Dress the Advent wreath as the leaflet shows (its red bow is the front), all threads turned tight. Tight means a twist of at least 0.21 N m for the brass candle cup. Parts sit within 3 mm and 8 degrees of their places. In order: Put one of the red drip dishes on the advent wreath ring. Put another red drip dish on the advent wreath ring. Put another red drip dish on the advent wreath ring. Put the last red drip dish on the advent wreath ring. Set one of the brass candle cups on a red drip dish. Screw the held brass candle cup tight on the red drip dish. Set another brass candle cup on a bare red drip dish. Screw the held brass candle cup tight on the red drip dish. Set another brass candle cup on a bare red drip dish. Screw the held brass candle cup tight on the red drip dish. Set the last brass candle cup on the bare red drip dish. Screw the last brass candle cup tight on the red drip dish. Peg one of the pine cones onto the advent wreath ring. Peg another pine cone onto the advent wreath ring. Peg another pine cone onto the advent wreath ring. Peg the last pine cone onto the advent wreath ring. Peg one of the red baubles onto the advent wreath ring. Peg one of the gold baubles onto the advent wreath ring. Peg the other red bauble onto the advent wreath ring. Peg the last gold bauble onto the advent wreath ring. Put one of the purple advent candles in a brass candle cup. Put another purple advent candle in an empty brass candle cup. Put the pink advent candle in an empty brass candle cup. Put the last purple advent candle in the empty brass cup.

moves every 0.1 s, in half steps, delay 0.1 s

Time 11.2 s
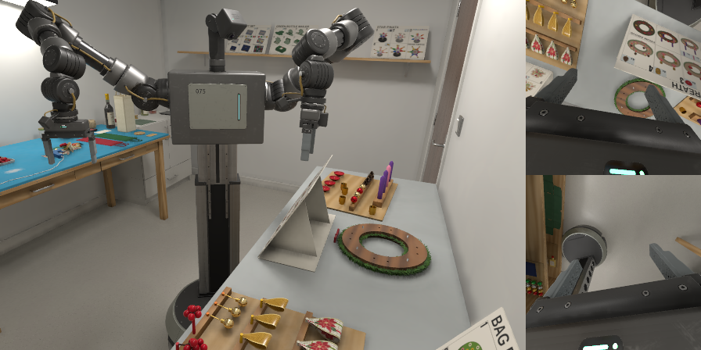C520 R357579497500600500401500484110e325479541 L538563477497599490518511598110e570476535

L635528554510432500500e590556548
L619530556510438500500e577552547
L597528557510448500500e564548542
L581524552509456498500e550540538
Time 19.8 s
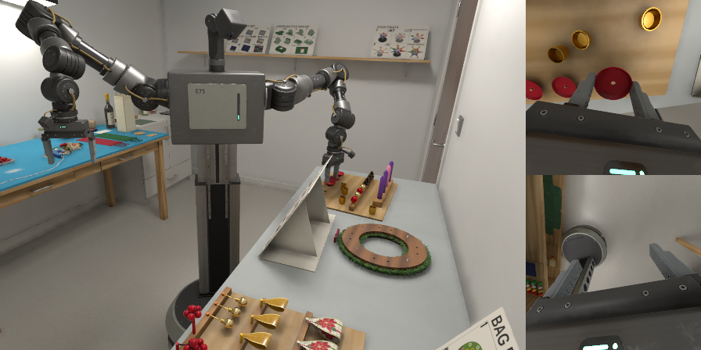C520 R357580498500600500401500484110e325478541 L589633612500600500426500432056e592518655

L539496391500510500500
L537498388500510500500e567530408
L536498387500508500500
L533498386500508500500
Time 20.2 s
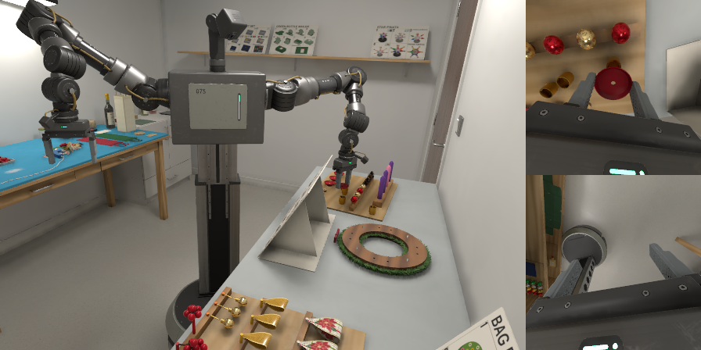C520 R357579498500600500401500484110e325478541 L596633590500600500422500437056e606523636

L531500387500508500500
L528502387500510500500
L523500386500510500500
L519500384499510498500
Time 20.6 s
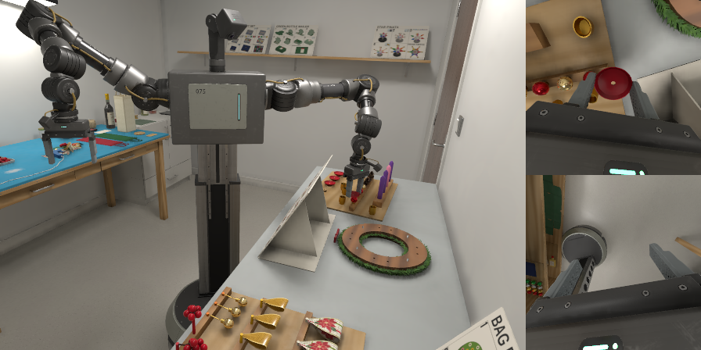C520 R357579498500600500401500484110e325478541 L602633570499600500419499442056e613529622

L512500384500508497500
L500500386502508499500
L493500386500510500500
L487512388499510498500
